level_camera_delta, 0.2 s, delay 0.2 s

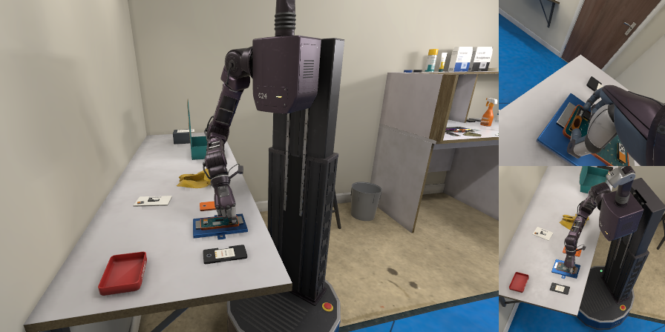R -57 475 787, 15 99 4, 20 1 -98, 23, tips 13 14 91, 13 63 92, 6 37 54, -8 34 49, -18 33 44. Base. Camera 1257, 0 34 94, 100 1 0

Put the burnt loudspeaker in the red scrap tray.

R499488500500500500485t501517495i502484494m500502499r499502498l500502498 B500500500
